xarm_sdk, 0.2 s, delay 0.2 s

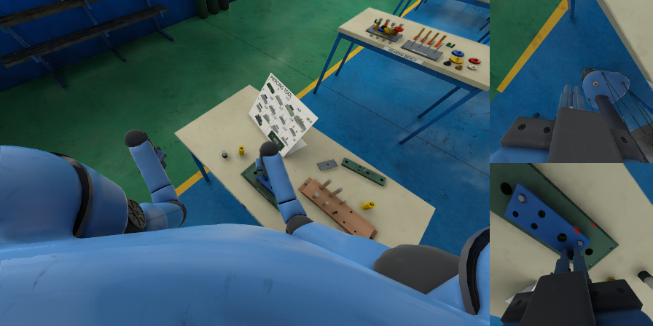R 470 -30 81, 0 0 -100, -23 97 0, 12. L 395 479 145, 0 0 -100, -2 -100 0, 5. Base. Camera 94 11 875, 46 8 -88, 16 -99 0
right.set_servo_cartesian([469.6, -30.0, 81.5, -179.9, -0.2, -166.5])
right.set_gripper_position(107)
left.set_servo_cartesian([395.1, 479.2, 144.9, -180.0, 0.1, -0.9])
left.set_gripper_position(46)
base.move(0.0, 0.0, 0.0)

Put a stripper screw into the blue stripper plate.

right.set_servo_cartesian([469.8, -29.9, 76.2, -179.9, -0.1, -166.5])
right.set_gripper_position(51)
left.set_servo_cartesian([395.0, 479.4, 145.1, -180.0, 0.1, -0.9])
left.set_gripper_position(68)
base.move(-0.2, 0.0, 0.0)
